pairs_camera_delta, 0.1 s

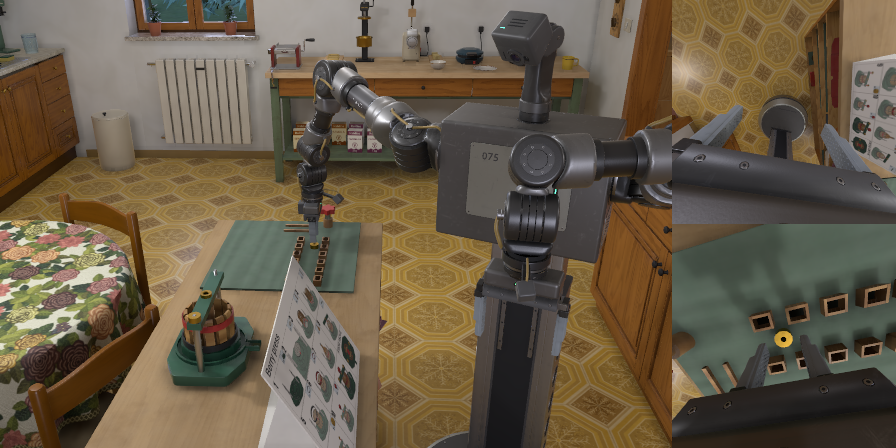R -69 35 2012, 2 91 42, -8 42 -91, 44. L 287 178 1012, 3 91 42, -88 -18 44, 110. Base. Camera 932, -2 -91 -42

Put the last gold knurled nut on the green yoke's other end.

R: position x=+1 y=+13 z=+7 | L: position x=+0 y=+0 z=+0 | base forward=+0 left=+0 turn_left=+0.0
